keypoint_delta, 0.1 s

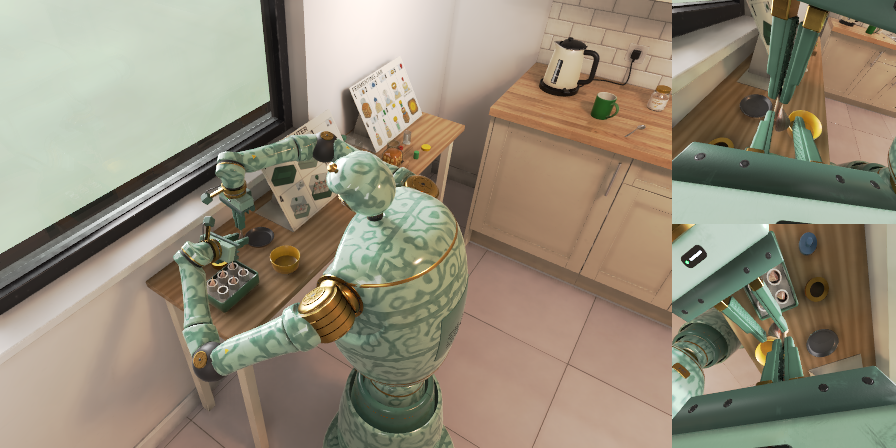R -292 972 1116, -1 100 0, -71 -1 71, 4. L -293 1009 1091, 45 40 80, 87 1 -50, 26. Base. Camera 1983, 0 66 75, 100 0 0

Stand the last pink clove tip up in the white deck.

R500500500496500503503500497 L500500500486500509513500493
